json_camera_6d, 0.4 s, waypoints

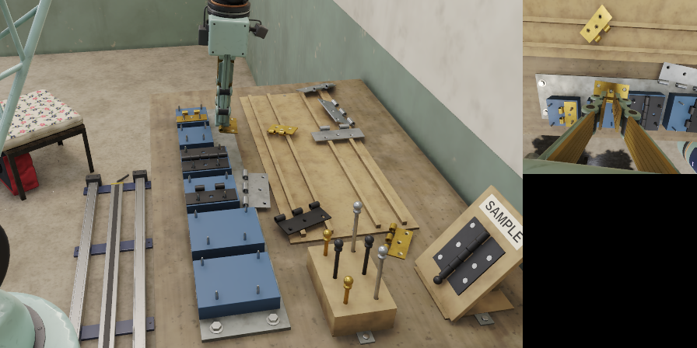R -91 -139 1232, -9 84 54, 10 55 -83, 14. Base. Camera 659, 1 -83 -56
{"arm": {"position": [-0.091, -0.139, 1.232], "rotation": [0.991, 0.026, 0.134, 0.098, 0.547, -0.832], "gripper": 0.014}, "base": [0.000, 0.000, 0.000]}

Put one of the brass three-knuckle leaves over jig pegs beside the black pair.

{"arm": {"position": [-0.111, -0.140, 1.234], "rotation": [0.808, -0.274, 0.522, 0.585, 0.474, -0.657], "gripper": 0.000}, "base": [0.000, 0.000, 0.000]}
